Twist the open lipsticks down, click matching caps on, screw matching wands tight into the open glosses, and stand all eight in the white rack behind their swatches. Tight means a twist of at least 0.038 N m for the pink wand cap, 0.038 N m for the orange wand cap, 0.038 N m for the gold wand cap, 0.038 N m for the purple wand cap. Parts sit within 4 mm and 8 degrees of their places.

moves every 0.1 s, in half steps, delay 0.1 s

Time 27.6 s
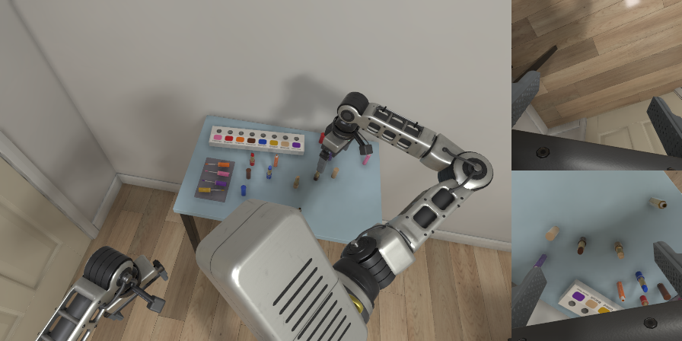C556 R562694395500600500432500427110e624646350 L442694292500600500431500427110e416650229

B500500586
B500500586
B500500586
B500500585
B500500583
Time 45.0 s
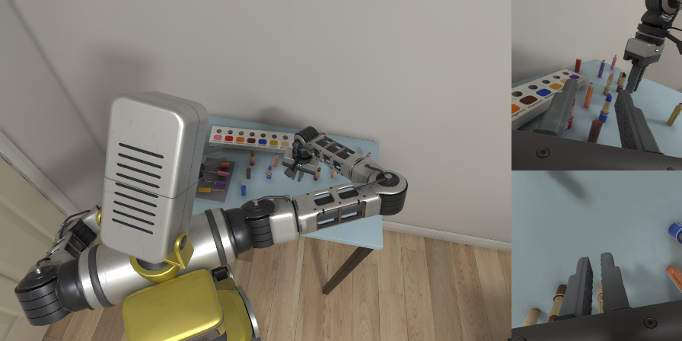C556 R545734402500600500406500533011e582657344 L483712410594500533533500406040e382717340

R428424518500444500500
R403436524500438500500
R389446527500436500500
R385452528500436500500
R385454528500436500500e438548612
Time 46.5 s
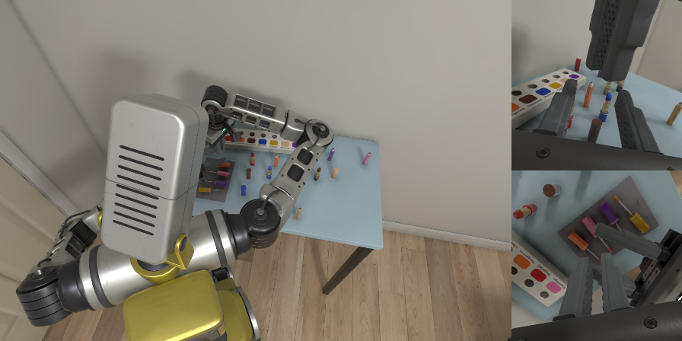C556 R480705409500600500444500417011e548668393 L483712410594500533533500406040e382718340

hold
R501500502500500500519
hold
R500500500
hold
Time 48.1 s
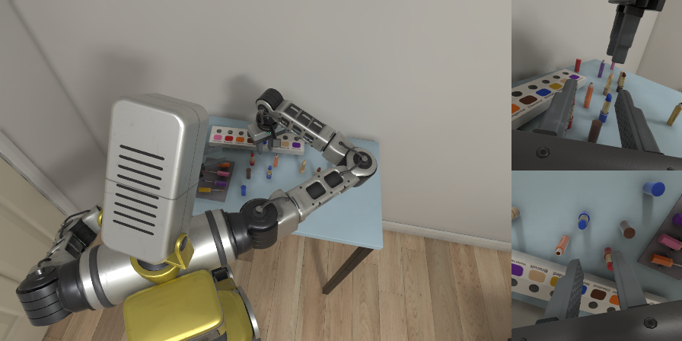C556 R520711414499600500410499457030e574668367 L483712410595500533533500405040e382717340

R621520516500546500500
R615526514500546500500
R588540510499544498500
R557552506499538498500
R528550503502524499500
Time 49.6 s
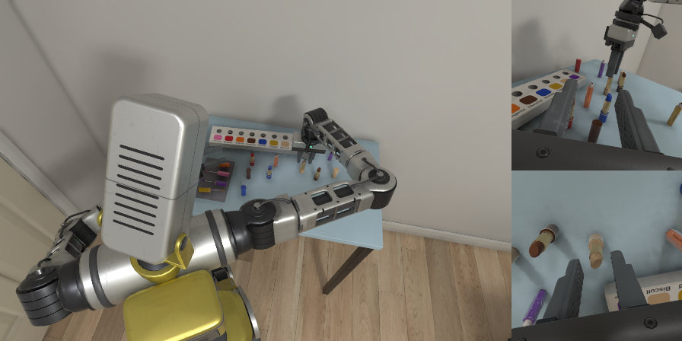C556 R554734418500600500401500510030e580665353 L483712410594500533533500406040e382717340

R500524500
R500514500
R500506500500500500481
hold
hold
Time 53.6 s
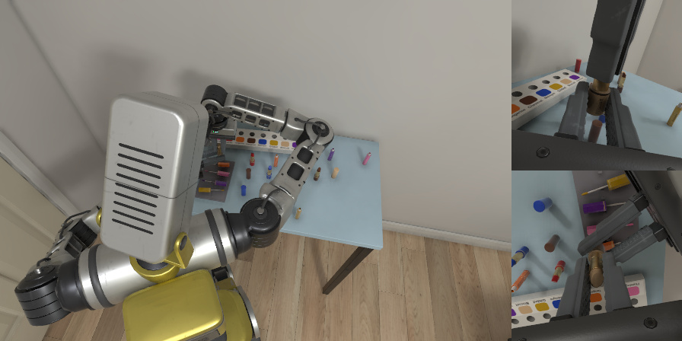C556 R480705409500600500402500519014e548667393 L483712410594500533533500406018e382717340

R501500502499606498500
R501500502499604498500
R500500500500604500500e502492499 Le500502500
R500500500502606499500
R500498500499606498500
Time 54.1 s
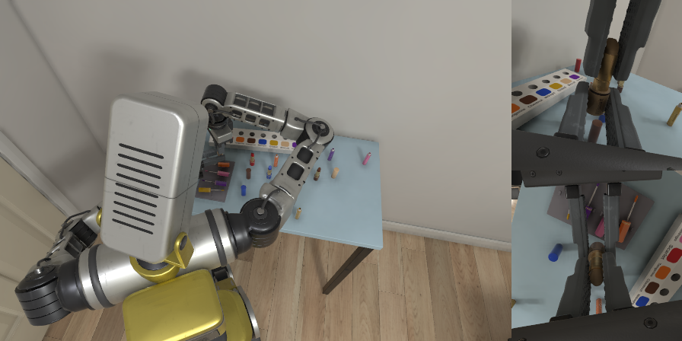C556 R480705409500600499451501587014e548667393 L483712411594500533533500406018e382717340

R500500500499604498500
R501500502500604500500
R500500500500604500500
R500500500500606500500e501492497
R500500500500606500500
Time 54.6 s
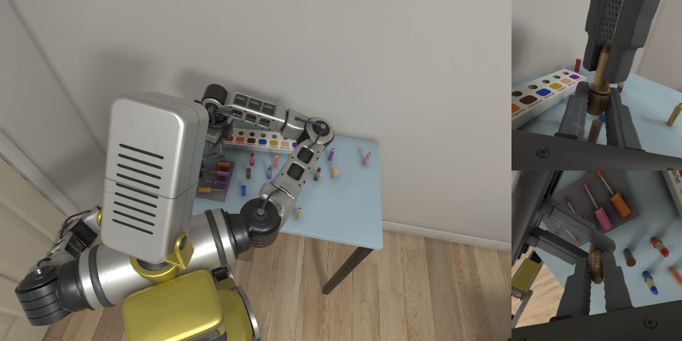C556 R480705410500600499553501585014e548666393 L483712410594500533533500406018e382717340

R500498500499604498500
R501500502499604498500
R500500500499604498500
R500500500502606499500
R500500500502606499500e503490497
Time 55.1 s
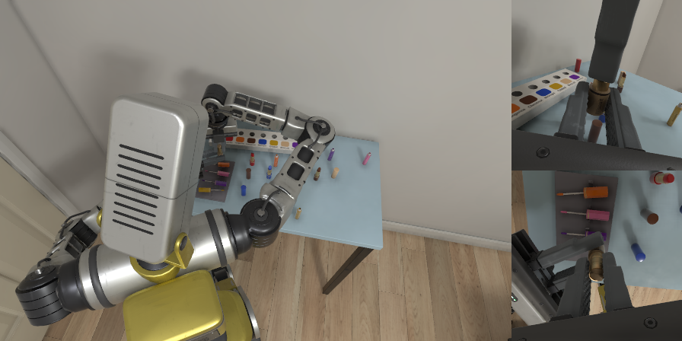C556 R480705410500600499600500505014e548665393 L483712410594500533533500406018e382718340

R500500500500604500500
R500498500500604500500
R500498500500606500500
R500500500499606498500
R500500500499598498500
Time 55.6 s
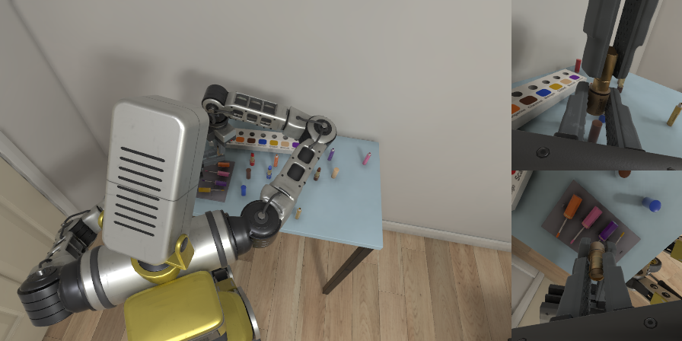C556 R480705409499600500561500420014e549664392 L483712410594500533533500406018e381718340

R500500500500570500500
R500500500500540500510
R500500500500516500509
R500500500500504500500
hold
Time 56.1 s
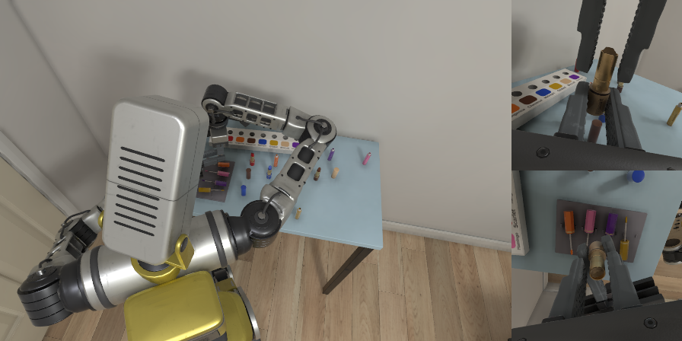C556 R480705409500600500520500402023e549664392 L483712410595500533533500405018e381718340

R500500500500494500500
R500500500500460500500
R500500500500422500500
R500500500500404500500e500496500
R500500500500400500500
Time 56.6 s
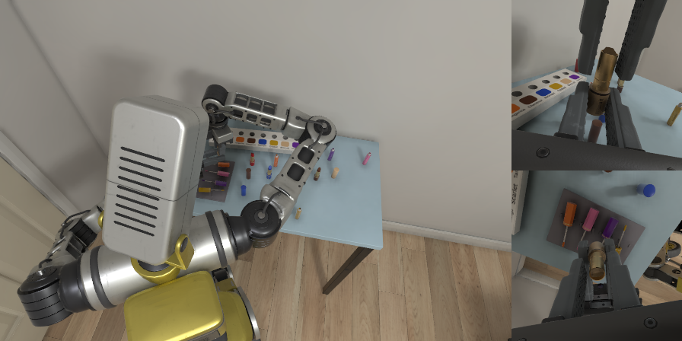C556 R480705410500600500554500416023e549664392 L483712410594500533533500406018e381718340

R500500500500400500500
R500502500500402500500
R498500501501402502500
R500500500501400502500
R500500500500400500500
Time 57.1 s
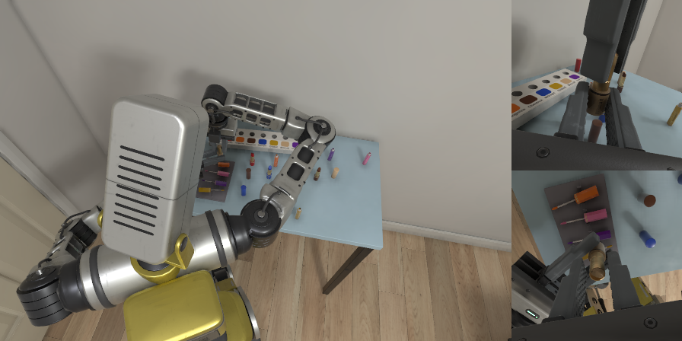C556 R480705410499600499600501492023e549665393 L483712410594500533533500406018e382718340

R500500500500400500500
R500500500500400500500e498496501
R500500500500402500500
R500500500500402500500
R500500500500400500500
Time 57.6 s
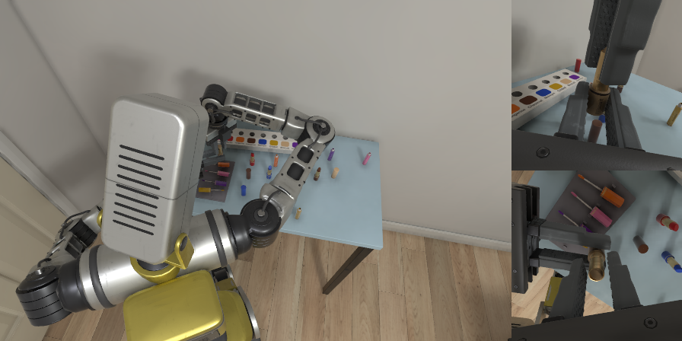C556 R480705410500600499567501574023e548665393 L483712410594500533533500406018e382718340

R500500500501400502500
R500500500499408503500
R500500500500442500500
R500500500500478500500
hold
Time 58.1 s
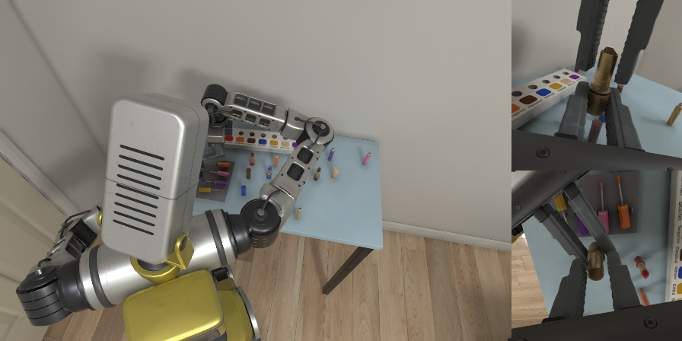C556 R480705410500600499502501600023e548667393 L483712410594500533533500406018e382718340

hold
R500500500500500500488
hold
hold
hold
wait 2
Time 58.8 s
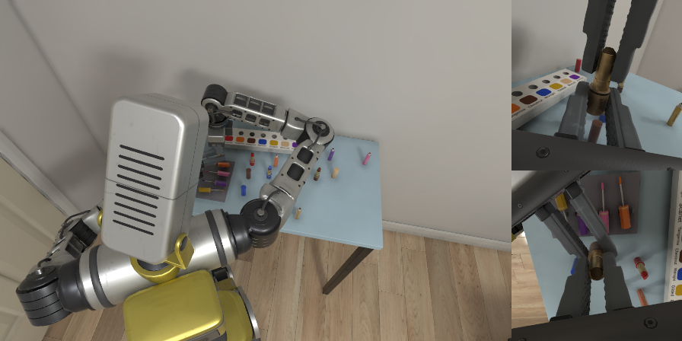C556 R480705409500600499501501600014e548667393 L483712410594500533533500406018e382718340

R500500500500508500500
R500500500500542500500
R500500500499578498500
R500500500499594498500e502494499
R501500502500598500500
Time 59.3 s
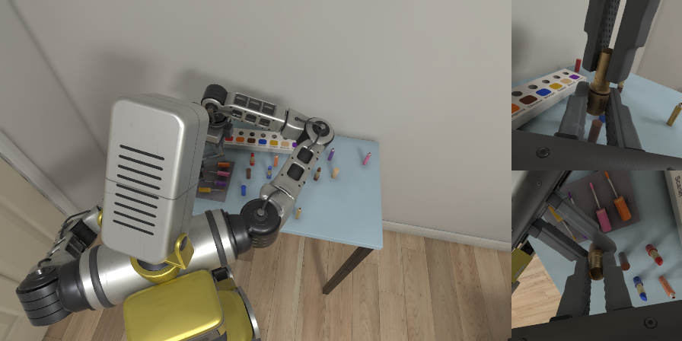C556 R480705409500600499539501592014e548667393 L483712410594500533533500406018e382718340

R501500502500600500500
R500500500500600500500
R500500500499600498500
R500500500499598498500e502490499 Le500502500
R500500500499598498500
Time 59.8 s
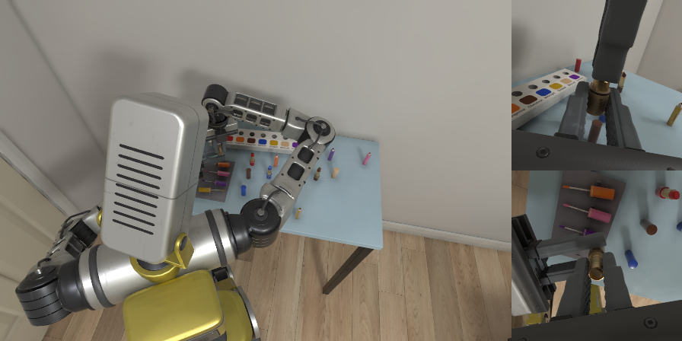C556 R480705410500600499597501526014e548666393 L483712410594500533533500406018e382718340

R500500500502600499500
R500500500502600499500
R501500502500600500500
R501500502500598500500
R500500500500598500500
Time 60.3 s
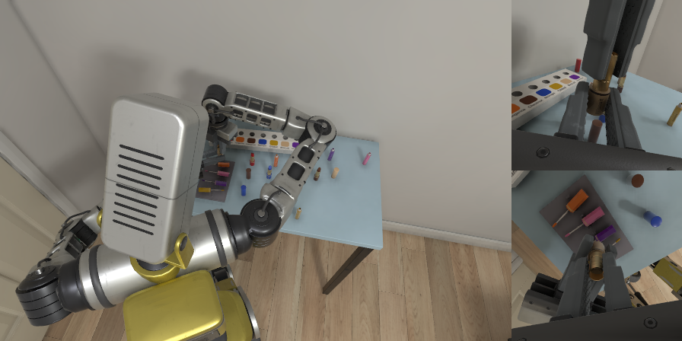C556 R480705410499600500579500439014e549664392 L483712411594500533533500406018e382718340

R500500500499600498500
R500500500499594498500e500492500
R500500500500560500500
hold
hold
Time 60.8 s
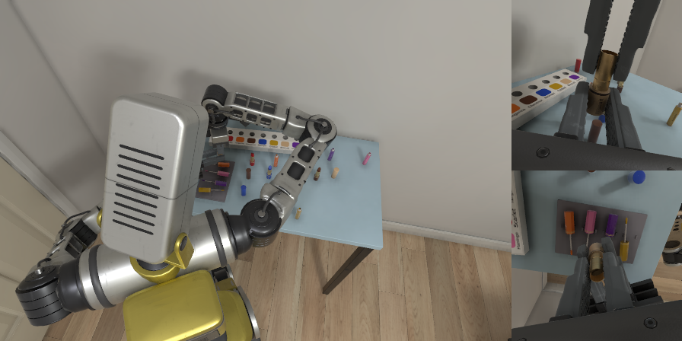C556 R480705410500600500520500402014e549663392 L483712410595500533533500405018e382718340

hold
R498500501500500500516
hold
R500500500
hold
R511502501500502500500
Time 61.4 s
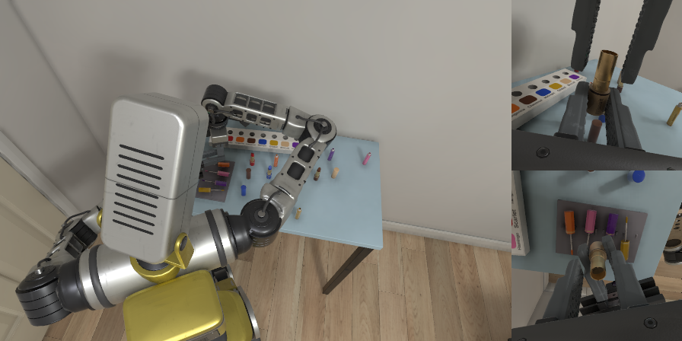C556 R480705410500600500520500402030e549663392 L483712410595500533533500405018e382718340

R530506501500504500500
R558510502500508500500
R585514503500512500500
R607518504500516500500
R620520504500518500500
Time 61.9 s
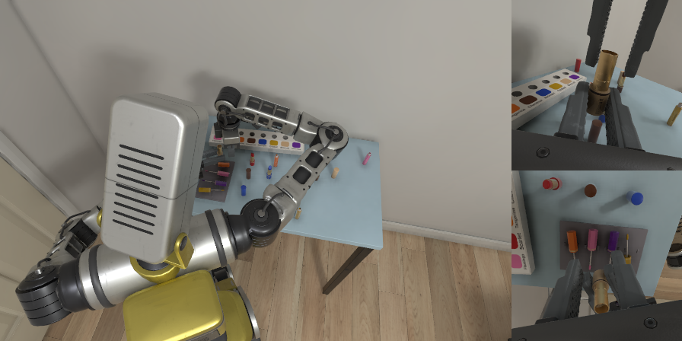C556 R489707410500600500515500401030e558665385 L483712410595500533533500405018e382718340

R626520504500518500500
R628520503499518498500
R628522503499518498500
R627522506500518500500
R627520506500520500500
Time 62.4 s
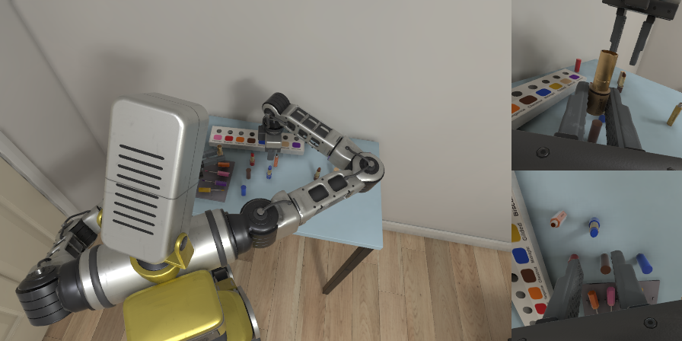C556 R525713411500600500497500400030e577667362 L483712410595500533533500405018e382718340

R626520504499520498500e524502433
R626522504499518498500e519504443
R627522506500518500500e514504455
R625520506502518499500
R622522505501518497500
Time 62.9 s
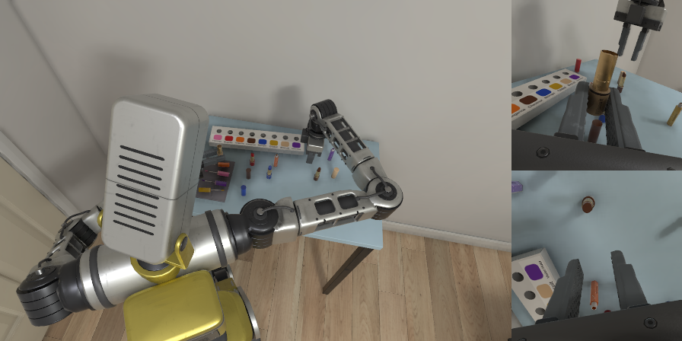C556 R559718412499600499480499402030e583667345 L483712410594500533533500406018e382718340

R606534502499518498500
R577550502499518498500
R543554502499514498500
R518544502
R504528501502502499500
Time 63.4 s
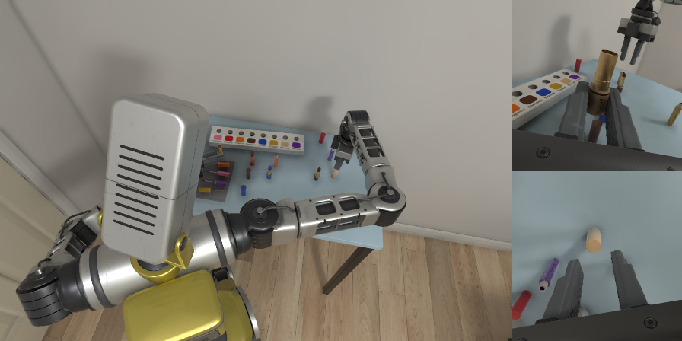C556 R583729413500600499465499406030e583666342 L483712410594500533533500406018e382718340

R500512500
hold
hold
R498518501
R498536501
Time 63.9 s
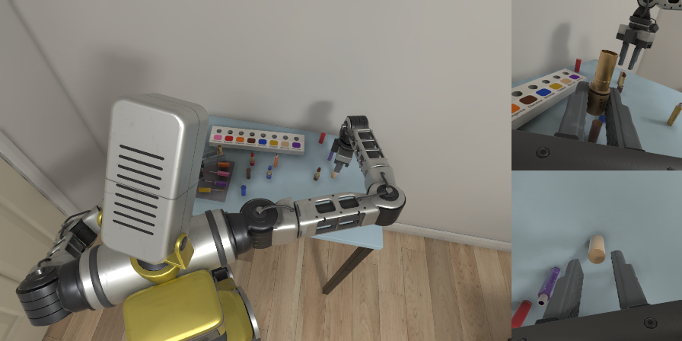C556 R583733413500600500464500407030e583666342 L483712410594500533533500406018e382718340

R499546503
R501542502
R502532499
R500522500
R500514500
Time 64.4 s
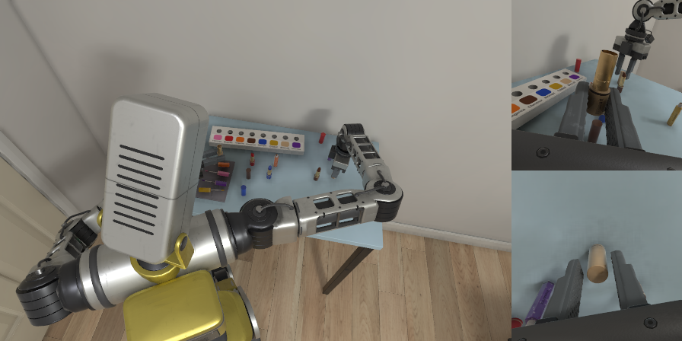C556 R583742413500600500464500407030e583666344 L483712410594500533533500406018e382718340

R500506500500500500470
hold
hold
hold
R498496501
R496480499e503504491
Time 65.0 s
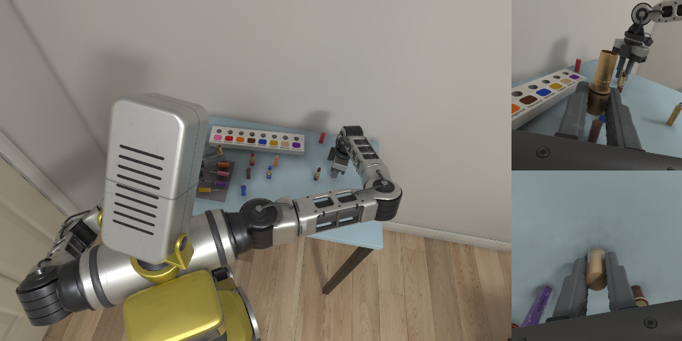C556 R583744413500600500464500407018e582666345 L483712410594500533533500406018e382718340

R493458498500498500500e504504486
R483428499500488500500e503502484
R468406500500476500500e502500487
R436408498498466501500
R408422497498460501500
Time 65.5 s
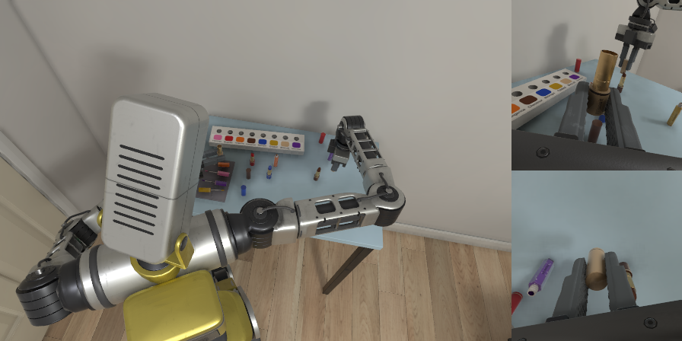C556 R579730413500600500472500404018e583667341 L483712410594500533533500406018e382718340

R389438495498458501500
R380448496500458500500
R378454495500458500500
R376454495499458503500
R376456495499458503500
